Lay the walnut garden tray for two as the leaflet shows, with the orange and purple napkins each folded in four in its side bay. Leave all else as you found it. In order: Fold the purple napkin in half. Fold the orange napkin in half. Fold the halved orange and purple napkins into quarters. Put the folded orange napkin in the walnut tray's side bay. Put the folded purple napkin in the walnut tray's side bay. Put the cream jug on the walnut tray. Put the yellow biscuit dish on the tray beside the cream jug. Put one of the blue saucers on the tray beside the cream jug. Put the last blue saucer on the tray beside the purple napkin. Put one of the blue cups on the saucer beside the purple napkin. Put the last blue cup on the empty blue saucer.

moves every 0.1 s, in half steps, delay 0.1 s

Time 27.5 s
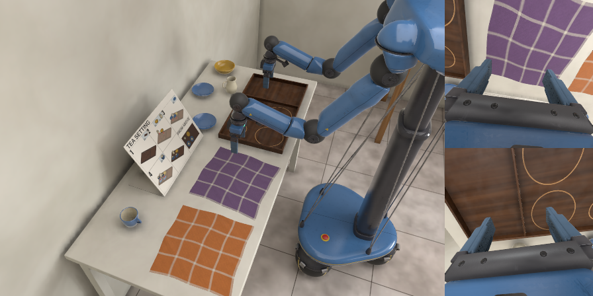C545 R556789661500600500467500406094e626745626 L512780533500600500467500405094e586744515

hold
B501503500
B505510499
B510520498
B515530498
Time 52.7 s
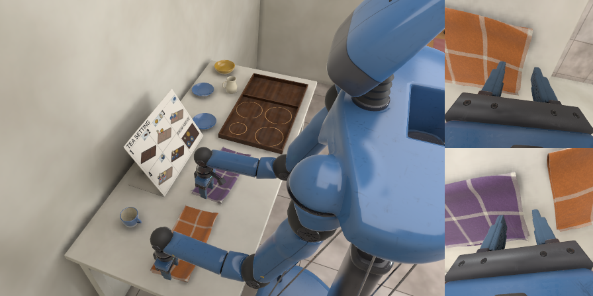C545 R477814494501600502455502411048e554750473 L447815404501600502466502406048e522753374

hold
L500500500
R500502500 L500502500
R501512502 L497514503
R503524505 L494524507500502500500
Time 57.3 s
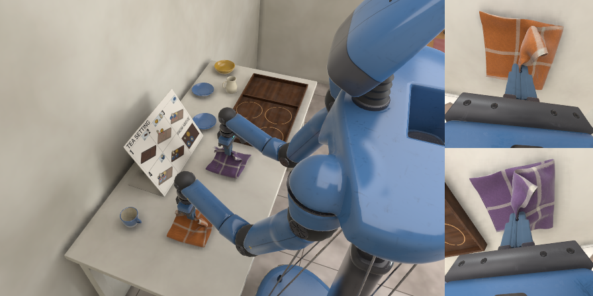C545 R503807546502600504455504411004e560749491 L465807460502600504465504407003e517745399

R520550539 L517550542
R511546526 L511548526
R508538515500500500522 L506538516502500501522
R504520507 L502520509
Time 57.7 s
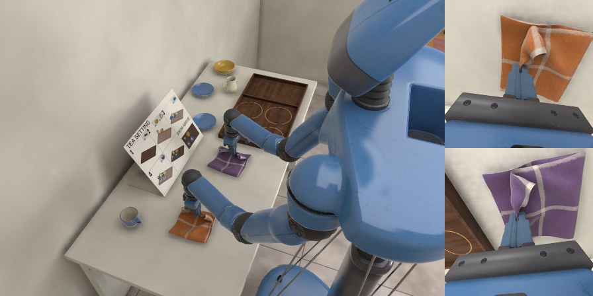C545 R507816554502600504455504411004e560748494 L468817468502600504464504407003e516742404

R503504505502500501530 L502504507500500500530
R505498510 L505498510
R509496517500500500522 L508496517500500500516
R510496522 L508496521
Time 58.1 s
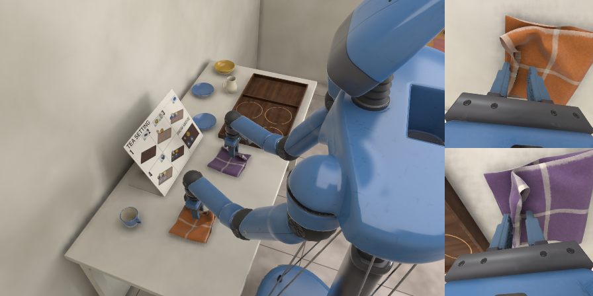C545 R508819556502600504455505411033e560747495 L469819470502600504465504407033e515740407

R509498517 L506496521
R505498510 L503498511
hold
hold
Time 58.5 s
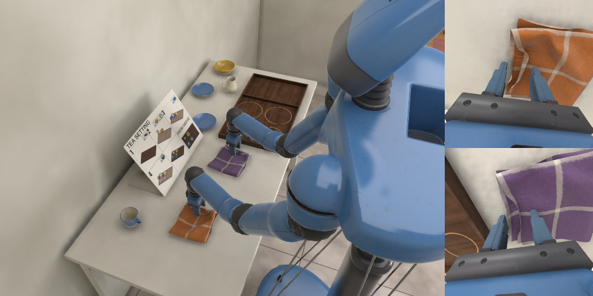C545 R509818560502600504455504411042e560746498 L470819474502600504465504407042e515738409

hold
hold
R503478505 L503478505
R503458505 L502458507
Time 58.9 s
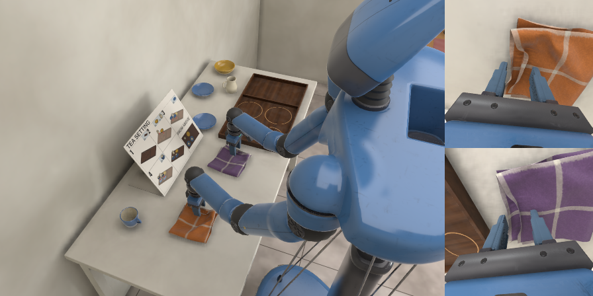C545 R510818560502600504455504411042e560747497 L470818474502600504465504407042e515739409

R494446486 L496446484
R482448457500500500505 L486448454500500500505
R467472430 L474472426
R457498412498500499506 L465500406498500499507
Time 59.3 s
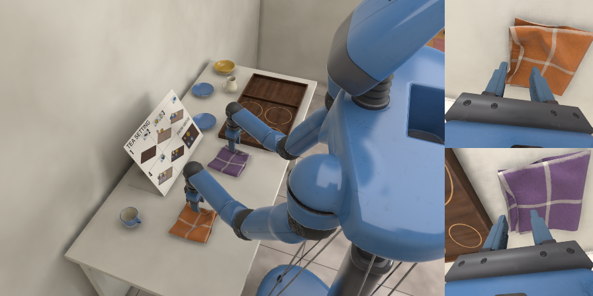C545 R507807555501600504455505411042e560749492 L468807469501600505465505407042e517744402

R456516408 L464518404
R460524417 L467526413
R471526437 L478526433498500501500
R481522459 L486520456
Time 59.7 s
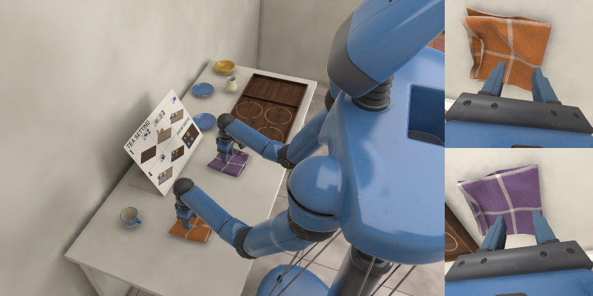C545 R498811536502600504455504411048e560751485 L461811448502600504465504407049e518748391

R491514481 L494512479
R497504495 L498504493
hold
hold
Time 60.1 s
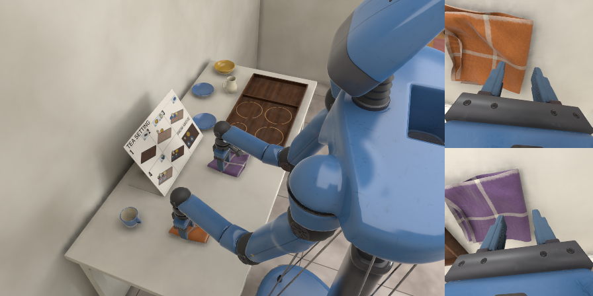C545 R496813532502600503455504411048e560751484 L460813444501600503465503407049e519749390

hold
hold
R500498500
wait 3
R500514500 L500514500
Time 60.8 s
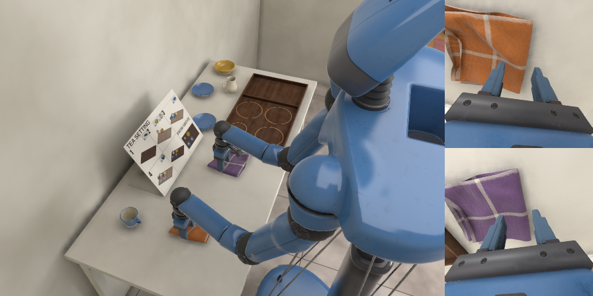C545 R496813532502600503455504411048e560751484 L459813444501600503465503407049e519749390

R499528502500502500500 L501528498500498500500
R499532502500504500500 L501532498
R498530499 L501530498500498500500
R498526499499502502500 L501524498
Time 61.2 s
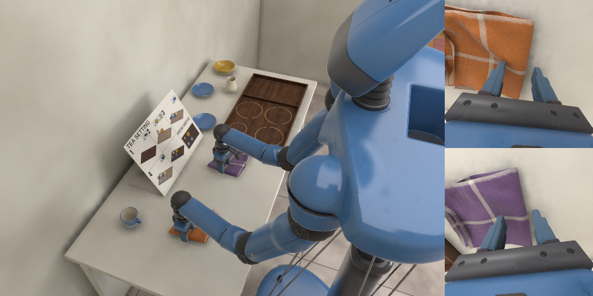C545 R496819532502600503453504412048e559751484 L459819444501600503465503406049e518748390

R500520500 L502520499
R502514501 L502516501
R501510498 L502512501
R500506500
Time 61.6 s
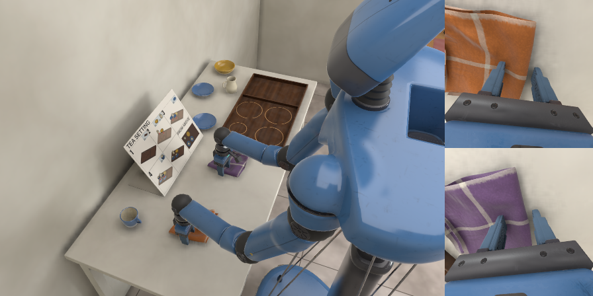C545 R495823532501600503453503412048e559750485 L460823444501600503466503406049e518748391

R500502500500500500492 L501506498500500500491
R501502504501500498500 L501506502
R504502507501500498483 L504506507500500500482
R505502510 L505506510
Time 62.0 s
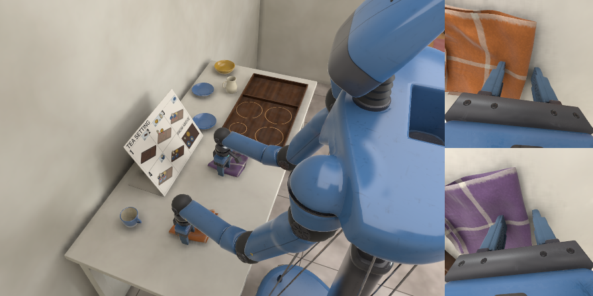C545 R496823532502600504453504412048e559750485 L460823445501600504466504406045e518748391

R505502510500500500480 L504506507501500498485
R503502509 L504506507
R504502507501500498490 L504506507500500500490
R503502509 L506506508
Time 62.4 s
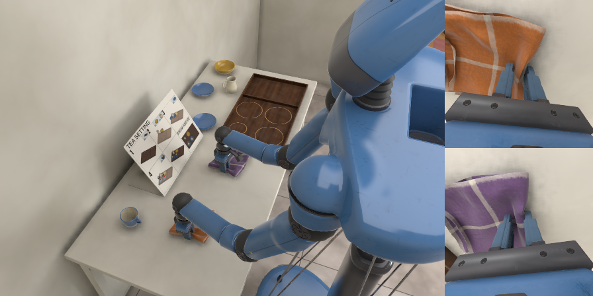C545 R497823535502600504453504412017e559750486 L460823447501600505466505406017e517748392

R505502510502500501493 L505506510500500500492
R507502512502500501493 L507506512501500498492
R506502514500500500494 L506506514499500498495
R503500511498500499494 L503504509498500499495
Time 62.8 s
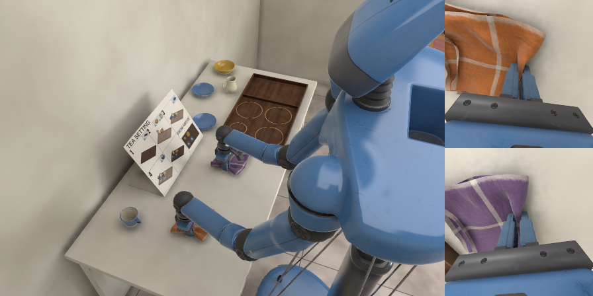C545 R498823537502600505453505412011e559750486 L461823450502600505466505406009e517747393

R501500504500500500495 L503502503
hold
hold
hold
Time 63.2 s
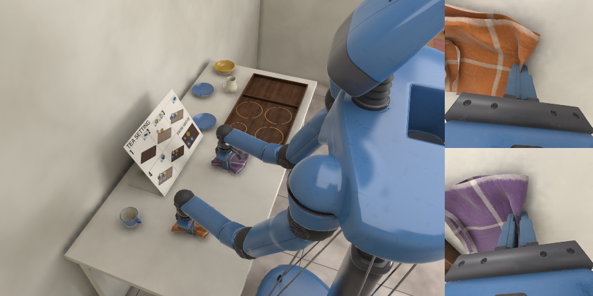C545 R498823538502600505453505412011e559750487 L462823450502600504466505406003e517747394

hold
L500502500
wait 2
R502480507501500502500 L503484505501500502500
R505458512503500505500 L503462511502500507500
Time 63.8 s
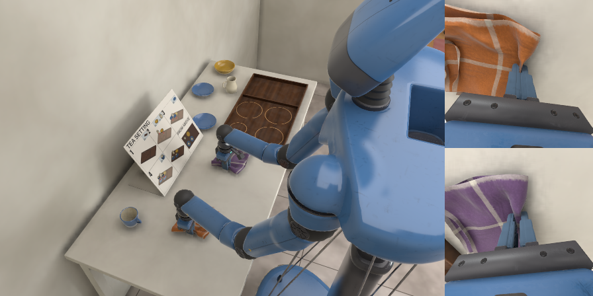C545 R498823538502600505453505412011e559750487 L462823450502600505466505406003e517747394

R508438517503500509500 L503440518501500511500
R508424521503500511500 L506424523503500511500
R508414523504500514500 L506416523504500514500
R508412521506500514500 L504414522504500516500
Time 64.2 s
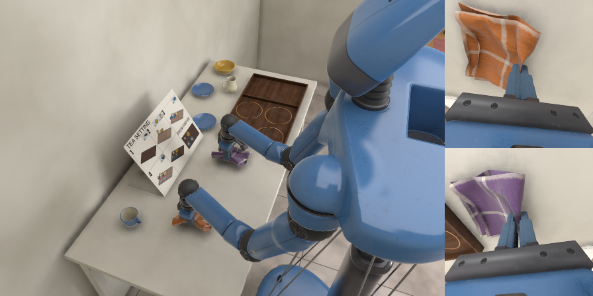C545 R500808542494600507453504412011e563752485 L463809454493600507466504406003e521749392

R506408521508500515500 L501410523504500516500
R503404520508500515500 L501406523504500516500
R497406503508494515500 L495406524504496514500
R487416481506486514500 L484410525503492509500
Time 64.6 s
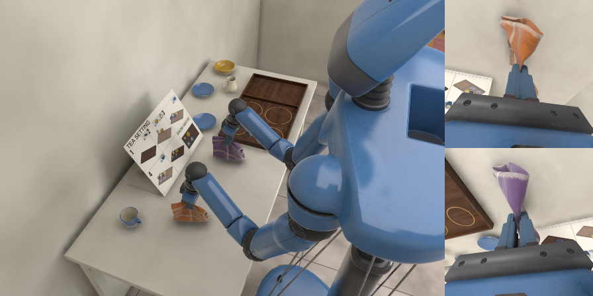C545 R501787546482597513453503412011e566752485 L463788459481598510466503406003e524749393

R473444450502478509500 L467430526499486498500
R462472430499474504500 L453454524493480488500
R467488436498476501500 L454472520494482486500
R476494453498482499500 L468482516497488489500
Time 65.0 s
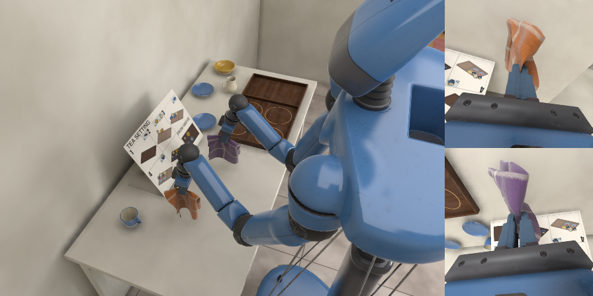C545 R495776535474596511468502405011e566753483 L455775465483598506477502403003e516743402

R488496476 L486492506
R498496493500498500495 L498496499500498500500
R502498499499500502495
R502500501499500502495 L502498501
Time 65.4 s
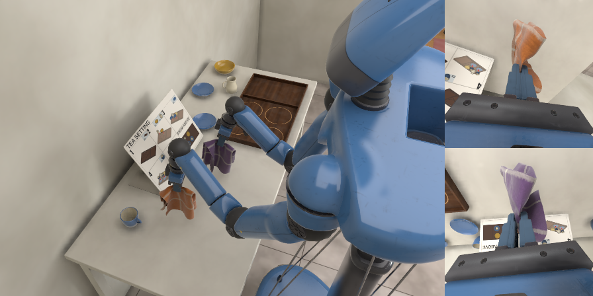C545 R492775530474596509474502404010e566753481 L452773466487599504481502402003e511738406

hold
hold
hold
hold
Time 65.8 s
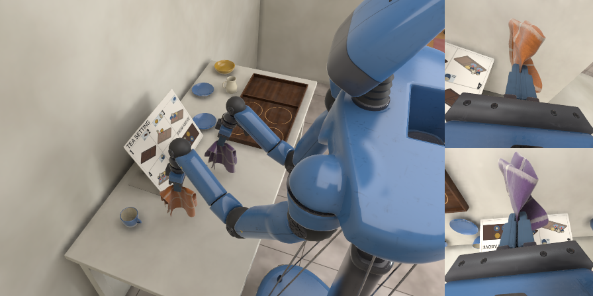C545 R493776530474596509473502404007e566753481 L452773466487599504481502402003e511738406

hold
hold
hold
hold
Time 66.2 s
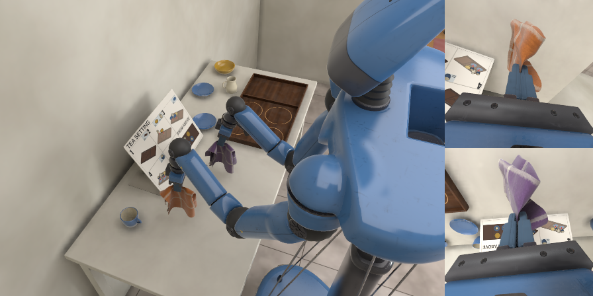C545 R493776530474596509473502404007e566753481 L452773466486599504481502402003e511738406

B500499500
B500497499
B501493498
B502488497
